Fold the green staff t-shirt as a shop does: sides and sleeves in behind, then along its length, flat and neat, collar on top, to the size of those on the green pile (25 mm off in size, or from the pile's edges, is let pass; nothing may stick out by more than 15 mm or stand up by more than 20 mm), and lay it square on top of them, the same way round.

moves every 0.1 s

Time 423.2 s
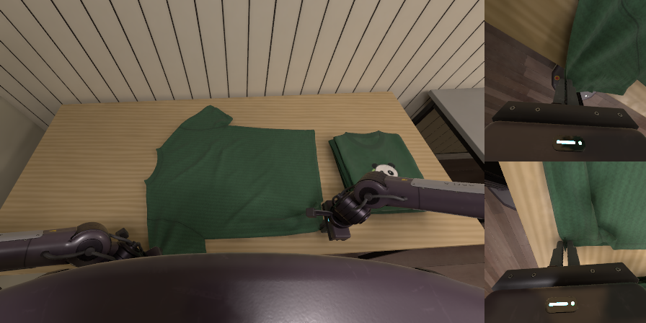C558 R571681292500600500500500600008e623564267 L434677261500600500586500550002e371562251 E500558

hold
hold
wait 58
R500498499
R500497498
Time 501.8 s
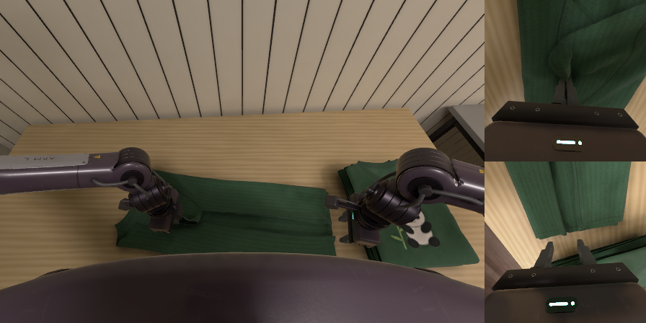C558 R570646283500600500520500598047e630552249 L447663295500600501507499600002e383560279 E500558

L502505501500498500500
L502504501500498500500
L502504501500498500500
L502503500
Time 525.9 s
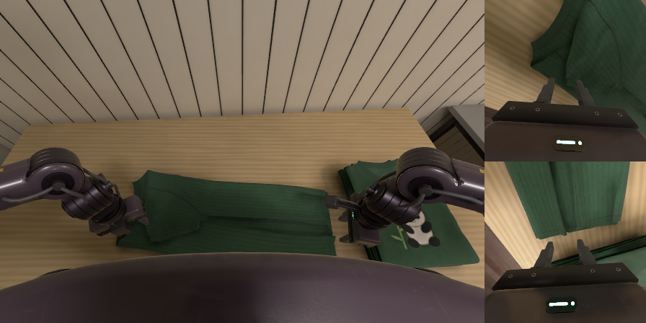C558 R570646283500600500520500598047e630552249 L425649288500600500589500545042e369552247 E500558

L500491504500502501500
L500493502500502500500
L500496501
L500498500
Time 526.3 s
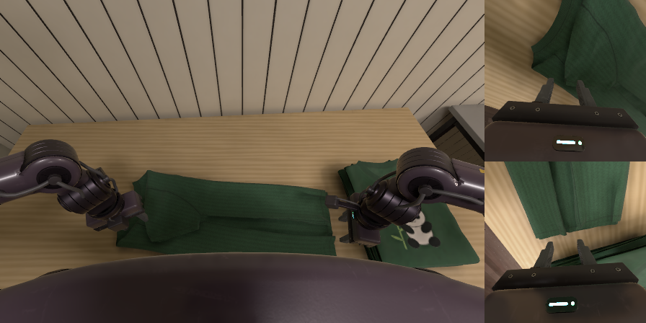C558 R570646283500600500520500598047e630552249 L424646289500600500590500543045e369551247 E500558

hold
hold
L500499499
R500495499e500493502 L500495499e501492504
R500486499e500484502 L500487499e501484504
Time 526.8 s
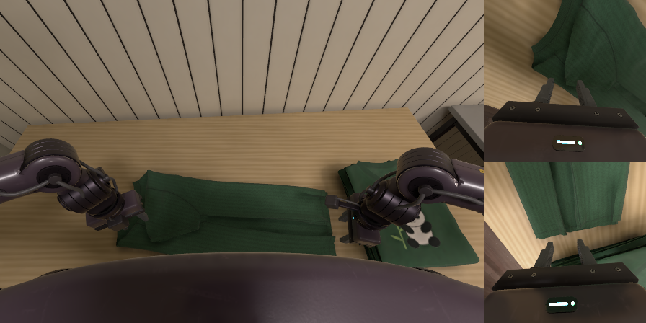C558 R570646283500600500520500598047e630552249 L425646289500600500590500543045e370551248 E500558

R500479499e500478502 L500479499e501479503
R500477499e500478501 L500477499e500478502
R500478499e500479502 L500478499e500479502
R500484499e500482502 L500483499e501483503
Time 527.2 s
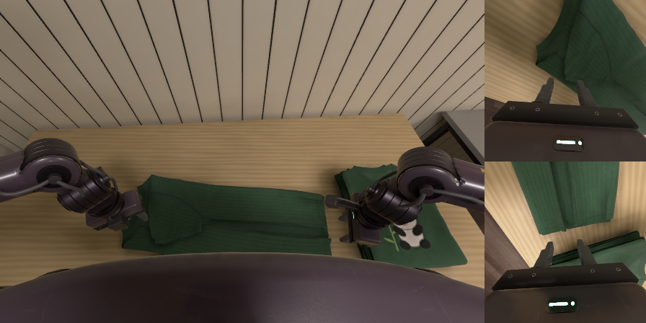C558 R570645283500600500520500598047e630552249 L425645289500600500590500543045e370550248 E500558

R500492499e500490502 L500491499e501490502
Le500498503
hold
hold
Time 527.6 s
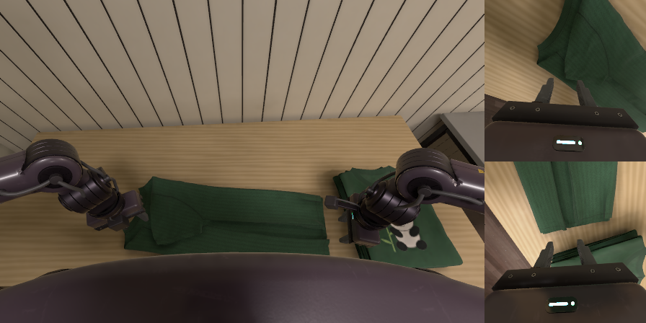C558 R570646283500600500520500598047e630552249 L425646289500600500590500543045e370551248 E500558

hold
B499498499
B494490496
R501499499 B487478491
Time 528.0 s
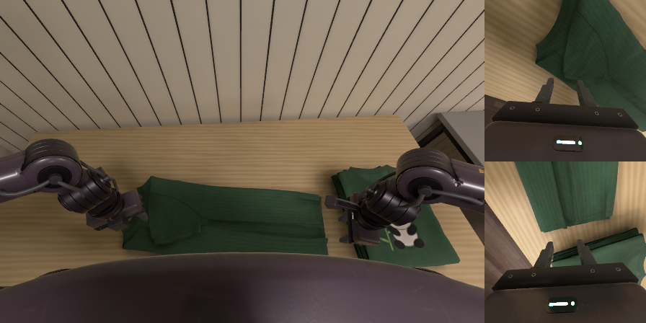C558 R571645282501600500520500598047e631552249 L425646289501600500590499543045e370550247 E500558

B479466486
B474457482
B471451480
B470450479
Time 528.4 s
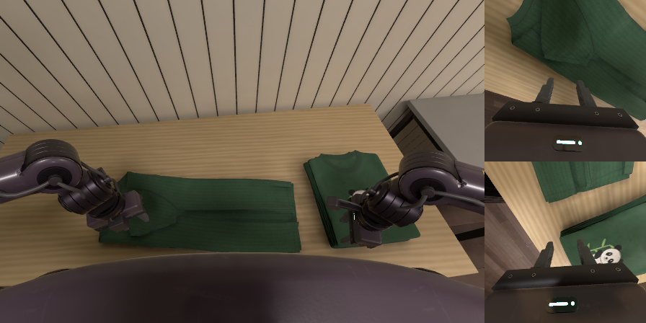C558 R570646283500600500521500598047e627552251 L425646289500600500591500542045e366551249 E500558

B471453480
B475459483
B481468487
B488480492
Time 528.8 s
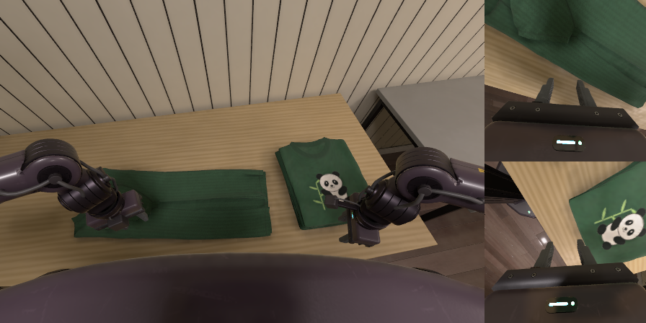C558 R569646284499600500520500598047e627552252 L424646290500600500590500543045e366551249 E500558

B495492496
hold
hold
hold
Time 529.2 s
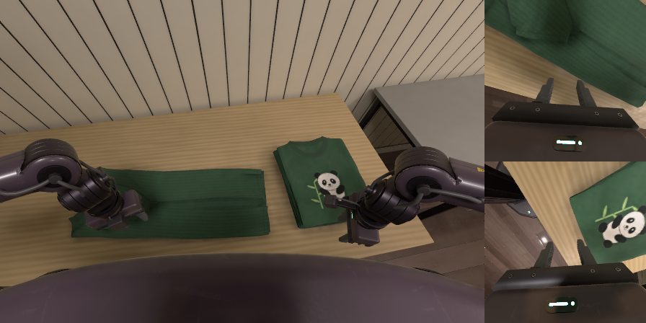C558 R570646283500600500520500598047e631552249 L425646289500600500590500543045e370551247 E500558

hold
hold
hold
hold
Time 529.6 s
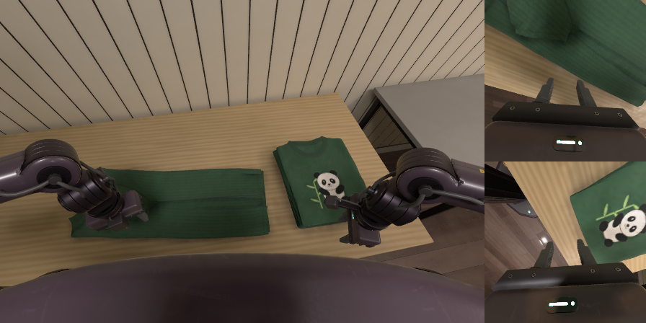C558 R570646283500600500520500598047e630552249 L424646289500600500590500543045e369551248 E500558

hold
hold
B500499500
B500491500
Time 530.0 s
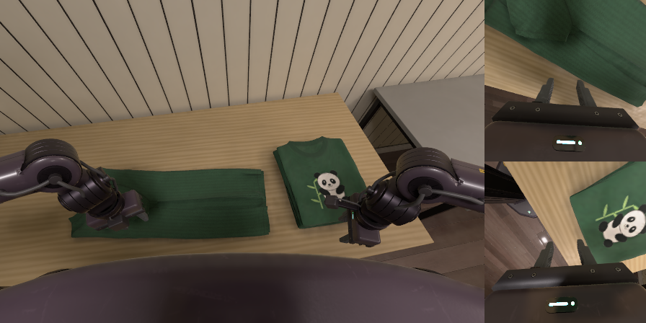C558 R570646283500600500520500598047e630552249 L425646289500600500590500543045e370551248 E500558

B500478500
B500468500
B500468499
B500478499
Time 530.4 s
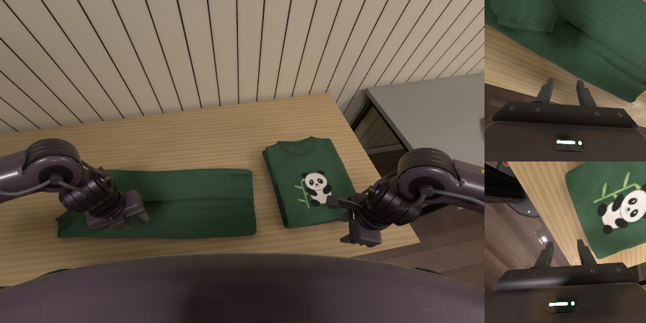C558 R570646283499600500521500598047e627552248 L425645289500600500591500542045e367551249 E500558

hold
hold
hold
hold
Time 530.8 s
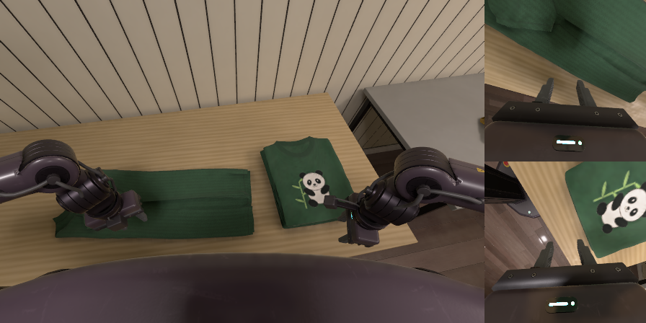C558 R570645283500600500520500598047e632552250 L425646289501600500590499543045e371551247 E500558

hold
hold
hold
hold
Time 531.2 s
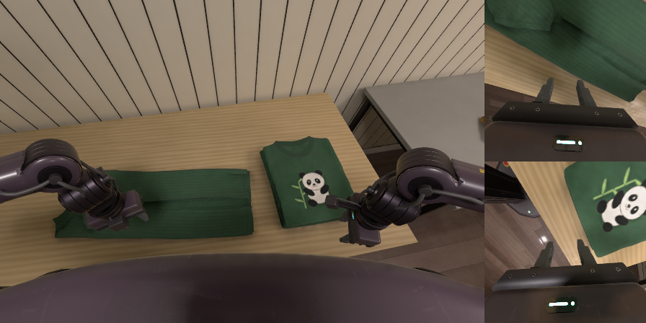C558 R570646283500600500520500598047e629552249 L424646289500600500591500543045e369551248 E500558

hold
hold
R497499499500501500500 L501500501
R497500499500502500500 L504500505500501500500
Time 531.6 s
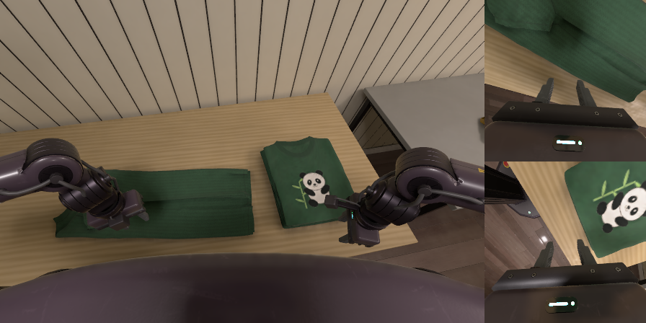C558 R570646283500600500521500598047e630552250 L425646290500600500591500542045e370551249 E500558

R494501499500504500500 L506500510
R490501499500505500500 L508501513500502500500
R486500500500506500500 L510501517500503500500
R483500500500508500500 L512502521500503500500
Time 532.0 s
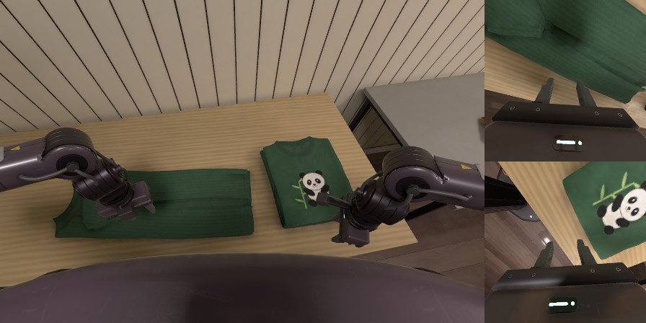C558 R564646283500600500530500596047e629552256 L429647297500600500592500539045e372550257 E500558

R481501499500510500500 L514502523500503500500
R480501499500510500500 L516502525500504500500
R478501500501511500500 L517502527501504500500
R477502500501512500500 L518503528501504500500
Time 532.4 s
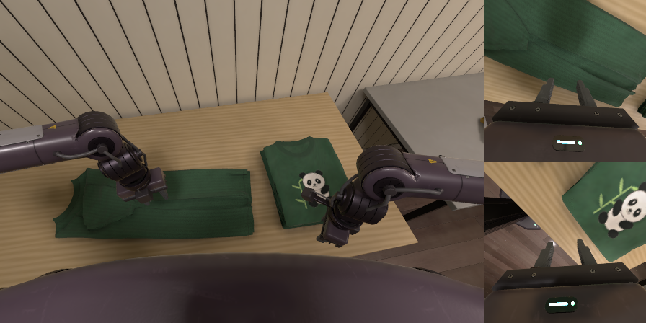C558 R555647283500600500545500589047e624554268 L436648309500600500594500534045e377550271 E500558

R476502499500512500500 L519503528500504500500e519498533
R476502500500513500500e479503533 L521503527500505500500e521498533
R476502500500513500500e477499533 L522503526501505500500e522500530
R477502500500513500500e476497531 L522504525500504500500
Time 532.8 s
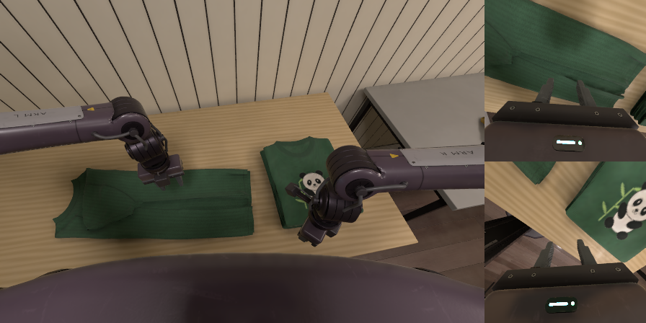C558 R544648283501600500561500579047e615556282 L445650321500600500596500527045e387550284 E500558

R478502500500513500500e477498527 L521504522500504500500
R479502500500512500500e478498524 L522504519500504500500
R481502501500511501500e478495520 L522504515501504500500
R482503501500511501500e480497517 L522504512501504500500e521505515
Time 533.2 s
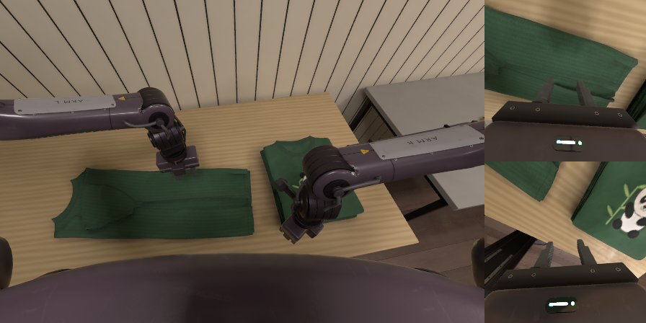C558 R536648284500600500575500566047e604553293 L455651329500600500598500521045e396550294 E500558

R484503502500511500500e482504513 L522504509500504500500e521502514
R484505503500511500500e484507510 L524505508500503500500e522503516
R485509503500512501500e486508509 L526509506500503500500e526507514
R484509504501512501500e486509508 L530509507501504500500
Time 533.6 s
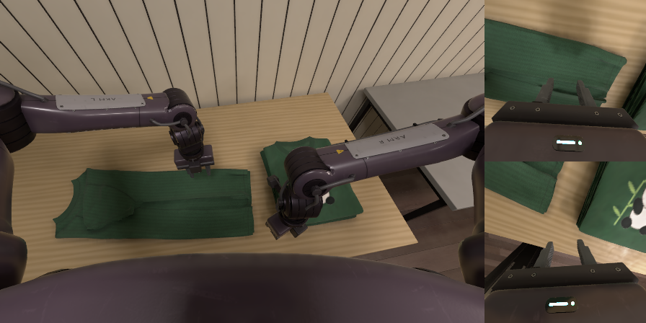C558 R529653286500600500585500552047e597557298 L466656333500600500599500516045e406554301 E500558

R484511504500512501500e486511507 L532511507501504501500
R484513505500513501500 L532511507500504501500
R484514506500513502500 L533511507500504501500
R483514506500513502500 L534512506500504501500
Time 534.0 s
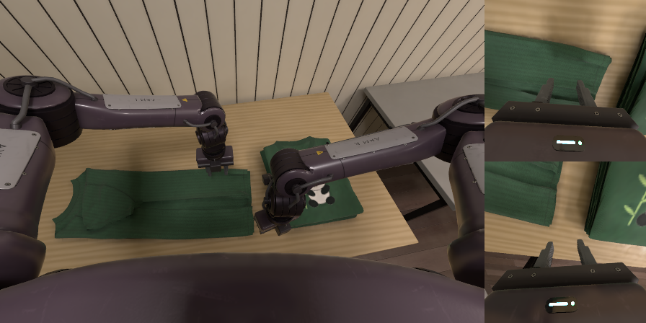C558 R521658289498600500594502534047e591562301 L481661336498600500600502510045e421557306 E500558

R484515506500513502500 L533513505500504502500
R485515506500513501500 L532513506501504502500
R486515505500512501500 L531512505501504501500
R486514505500511502500 L529511505500503501500
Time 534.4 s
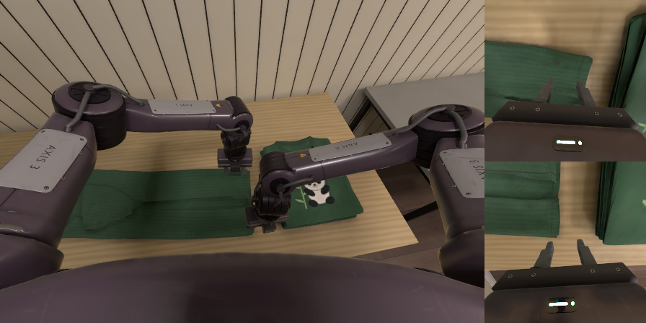C558 R514665292496600500599504516047e585568302 L495666339495600500600505504045e438562309 E500558

R488513505500510502500 L526511504500503501500
R490512505500509501500 L524510504
R490510503500507501500 L520508503500502501500
R492508503500506501500e498510497 L516506502500502501500
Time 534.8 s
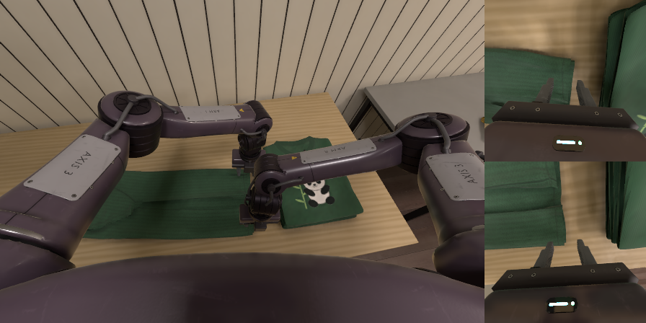C558 R510670294494600500600506503047e582572302 L505671341493600499600507500045e452566308 E500558

R495505502500504501500e500509496 L510504501
R497503500500503501500 L506503500501501500500
hold
R498500500
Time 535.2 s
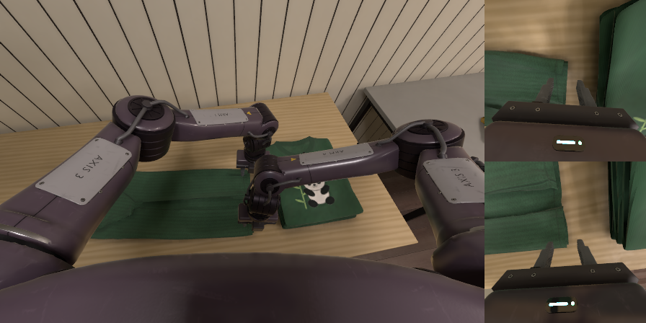C558 R509672294493600500600507499047e582575301 L507673342493600500600507499045e457567307 E500558

hold
hold
R500500499 L499500499
R500501499 L500501499
R500504499 L500503498
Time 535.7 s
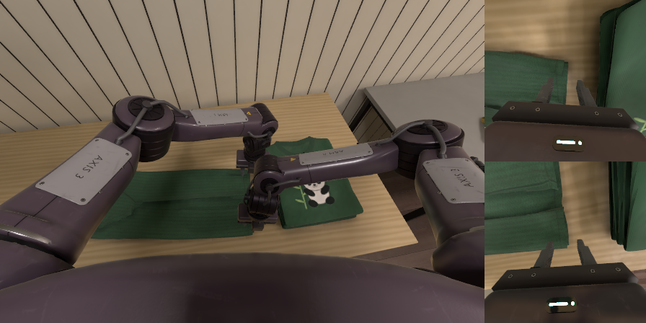C558 R509672295493600500600507499047e582575301 L507673342493600500600507499045e457568307 E500558

R500506499 L499505498
R501507499 L499507499
R501507499 L499508499
R501508499 L499508499
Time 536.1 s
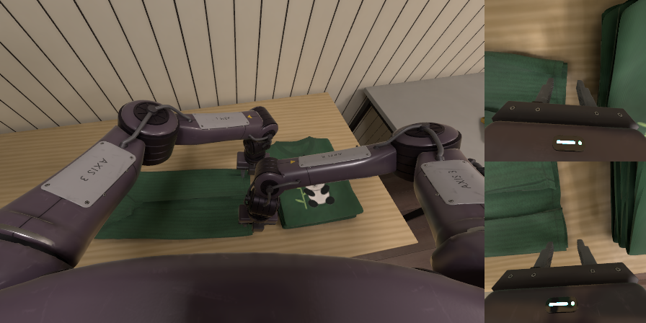C558 R509676295493600500600507499047e582577300 L508676342493600500600507499045e459570306 E500558

R501509499 L499508499
R500509499 L499508499500500501500
R500508500 L499507499
R500507499 L499506499
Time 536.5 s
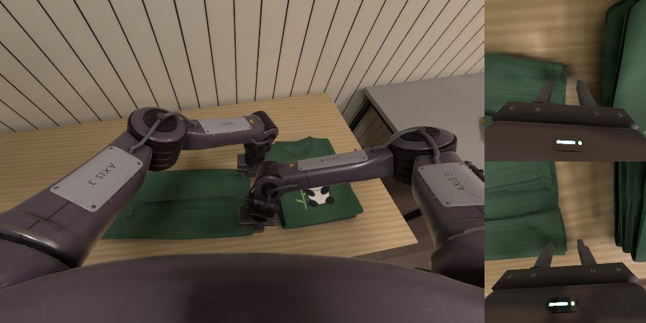C558 R510680295493600500600507499047e582578299 L507680342492600500600508499045e461572305 E500558

R500506499 L499506499
R500504499 L499504498
R500502499 L499502498
hold
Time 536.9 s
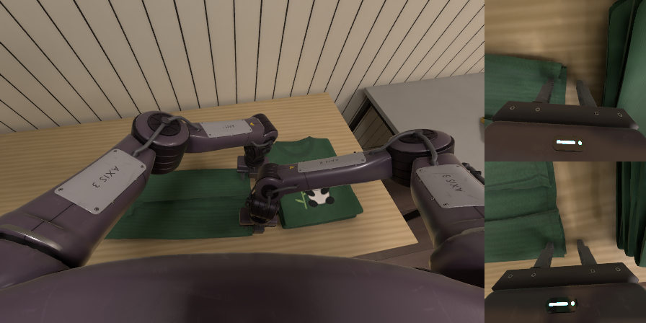C558 R510682295493600500600507499047e582579299 L507682342492600500600508499045e462573304 E500558

hold
hold
R499500500
R499501500 L499500499
R499502499
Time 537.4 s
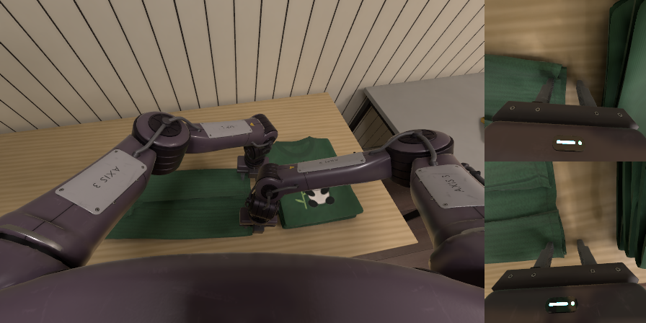C558 R510682295493600500600507499047e582580299 L507682342492600500600508499045e462574304 E500558

R499502498
R499502499
R499502499
R499502499 L499500498
hold
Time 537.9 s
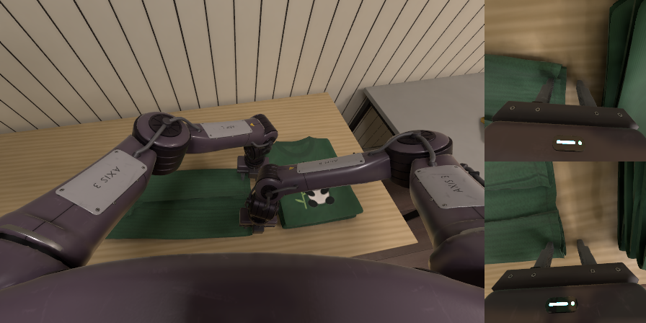C558 R510683295493600500600507499047e581580299 L507683342492600500600508499045e462574304 E500558

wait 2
L499500499
hold
R499502499500500500495 L499500499500500500497
hold
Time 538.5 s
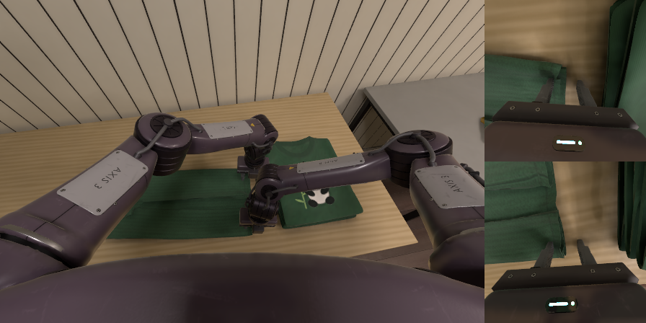C558 R510683295493600500600507499047e581580299 L507683342492600500600508499045e463574304 E500558

hold
hold
hold
R499501499
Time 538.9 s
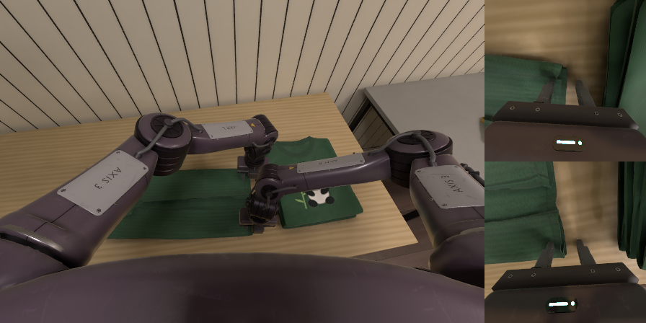C558 R510683295492600500600508499042e581580299 L507683342492600500600508499042e463574304 E500558

hold
R501502499
R500502499500500499496 L499500499500500499496
R499502499 L498500499500500500500
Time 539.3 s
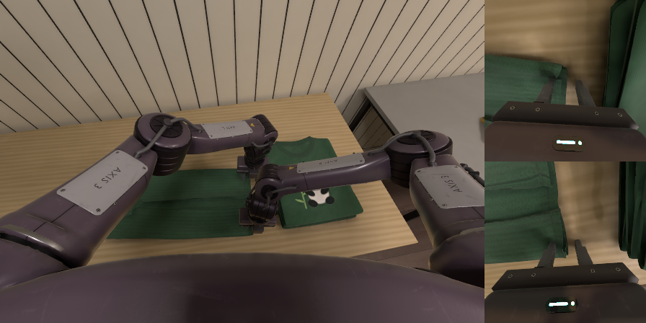C558 R510683295493600500600507499038e581580299 L507683342492600500600508499042e463574304 E500558

R498502499500500500496 L497500499500500500492
R498502499 L496500499
R498502499500500500496 L496500499500499501488
R497502499500500501500 L496500499
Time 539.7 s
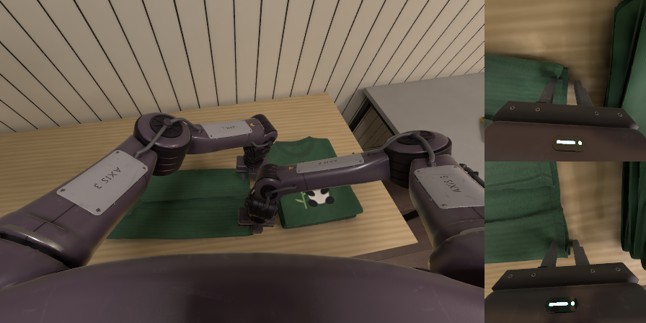C558 R509683295491600500600509499030e581580299 L506683342491600500600509500031e463574304 E500558

R498502499500500501496 L497500498500500501489
R498502498 L497500498
R498502498500500500495 L497500498500500501495
R497502498500500501500 L496500499500500501500
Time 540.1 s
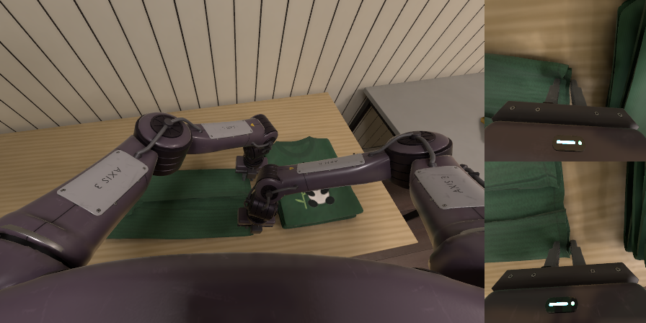C558 R508683295490599500599510500021e582580299 L505683342489599500599511500021e463574304 E500558

R498502499500500501496 L497500499500500501496
R498502499500500501500 L496500499500500502500
R498502499500500501495 L496501498500500502495
R497502498500500502500 L497500498500500502500
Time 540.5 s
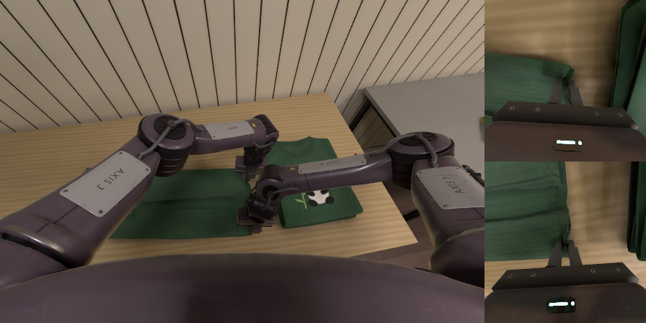C558 R507683295487599500599513500013e582580299 L504683342487599500599513500013e464574303 E500558

R498502498500500502494 L497500499500500502494
R498502499500500503494 L496501499500500503494
R498502499 L496501498500500503500
R498502498499500501500 L496500498
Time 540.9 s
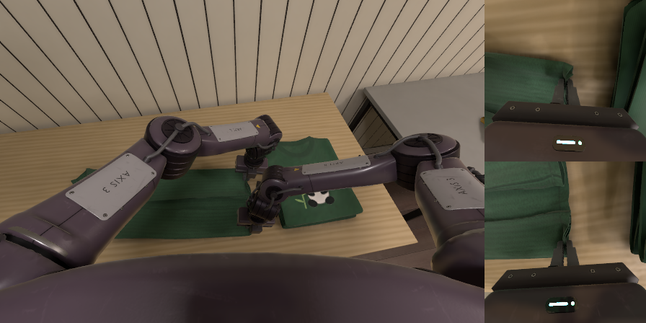C558 R506683295484599500599516500006e584580298 L503682342483598500598517500005e467575302 E500558

R497502499499500501500
R498502499500500501490
hold
hold
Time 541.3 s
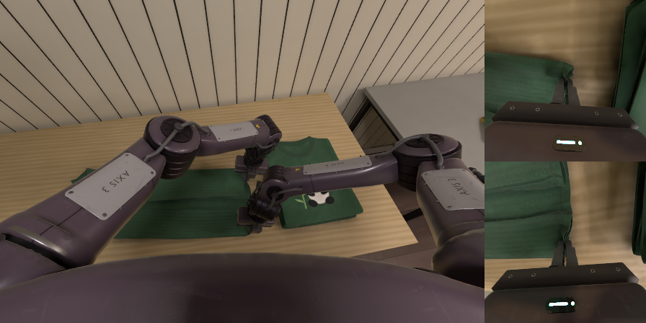C558 R505683295482598500598518500004e585580297 L503682342483598500598517500005e467574302 E500558

R500501498
hold
R499502498 L497501498
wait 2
L498500499
hold
